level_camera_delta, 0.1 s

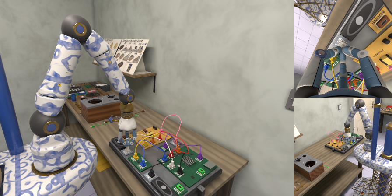R -85 491 717, 0 100 0, 75 -1 66, 4, tips 0 -12 146, 8 4 147, -7 4 146. Base. Camera 588, 1 33 95, 100 -2 0

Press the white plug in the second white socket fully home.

R500502500500500500497t500501500i498499499m502499499 B500500500
